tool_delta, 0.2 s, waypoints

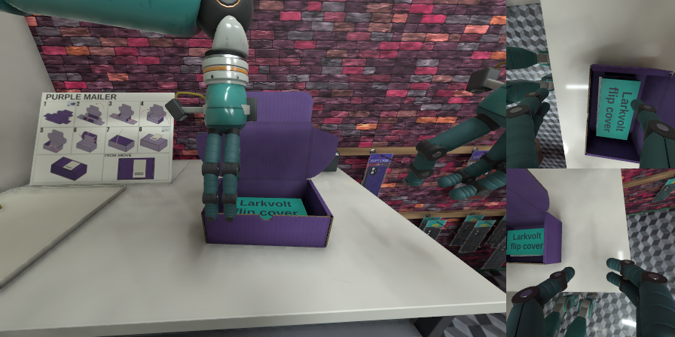R 262 110 215, -19 92 34, 98 20 1, 46, tips 0 -32 145, 12 31 146, -12 31 147. L -37 132 240, -1 99 -10, 4 10 99, 120, tips 0 69 146, 12 -68 148, -12 -69 147. Base. Camera 250, 0 39 92, 100 0 0

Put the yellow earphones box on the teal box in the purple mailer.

R500500500500500500501t500500500i500500500m500500499 L553503504499502500494t500497499i500502499m500503499 B500500500
